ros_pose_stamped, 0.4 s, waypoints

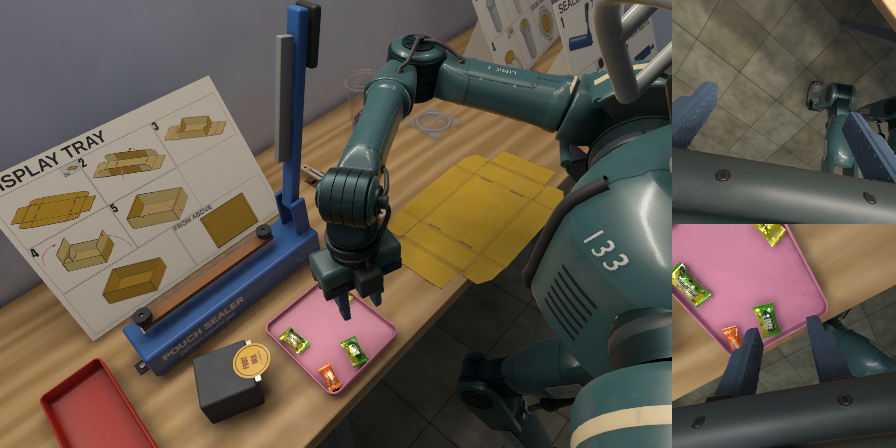R 370 28 96, 0 0 -100, -73 -69 0, 39. L 348 423 169, 0 0 -100, 0 -100 0, 110. Base. Camera 244 371 630, 28 -65 -71, -95 -30 -9
right_pose: {position: {x: 0.3705, y: 0.0275, z: 0.0956}, orientation: {x: 0.918, y: -0.396, z: 0.001, w: 0.002}}
right_gripper: {position: 0.0394}
left_pose: {position: {x: 0.3483, y: 0.4229, z: 0.1688}, orientation: {x: -1.000, y: 0.000, z: 0.000, w: 0.001}}
left_gripper: {position: 0.1100}
base: {forward: 0.0000, left: 0.0000, turn_left: 0.000}

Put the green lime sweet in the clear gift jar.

right_pose: {position: {x: 0.3768, y: 0.0611, z: 0.0722}, orientation: {x: 0.920, y: -0.391, z: 0.003, w: -0.002}}
left_pose: {position: {x: 0.3484, y: 0.4229, z: 0.1688}, orientation: {x: -1.000, y: 0.000, z: 0.000, w: 0.000}}
